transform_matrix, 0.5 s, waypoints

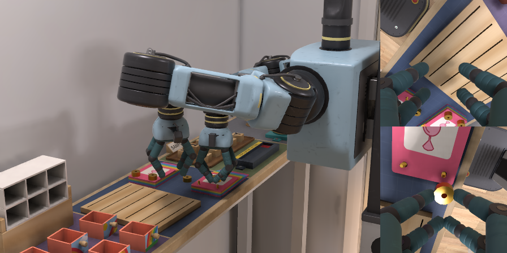R 343 10 881, -2 9 -100, -97 -26 -1, 19, tips 19 -17 131, 19 18 131, -19 6 127, -19 -6 127. L 392 141 940, 5 -6 -100, 73 68 -1, 34, tips 19 25 131, 19 -25 131, -19 -25 131, -19 25 131. Base. Camera -336 1298 1455, 48 -83 -29, -87 -50 -1
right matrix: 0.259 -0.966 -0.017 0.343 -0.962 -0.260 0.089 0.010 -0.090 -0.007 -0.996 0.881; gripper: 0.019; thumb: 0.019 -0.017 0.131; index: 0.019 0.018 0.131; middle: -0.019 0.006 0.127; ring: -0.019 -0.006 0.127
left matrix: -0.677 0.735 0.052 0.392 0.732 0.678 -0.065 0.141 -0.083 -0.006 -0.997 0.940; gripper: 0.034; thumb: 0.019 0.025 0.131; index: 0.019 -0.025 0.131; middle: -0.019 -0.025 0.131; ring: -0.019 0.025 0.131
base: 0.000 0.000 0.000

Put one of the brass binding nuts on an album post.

right matrix: 0.259 -0.966 -0.017 0.346 -0.962 -0.260 0.088 0.000 -0.089 -0.007 -0.996 0.873; gripper: 0.004; thumb: 0.019 -0.005 0.126; index: 0.019 -0.001 0.124; middle: -0.019 0.002 0.124; ring: -0.019 -0.001 0.124
left matrix: -0.679 0.733 0.048 0.392 0.730 0.681 -0.066 0.141 -0.081 -0.010 -0.997 0.940
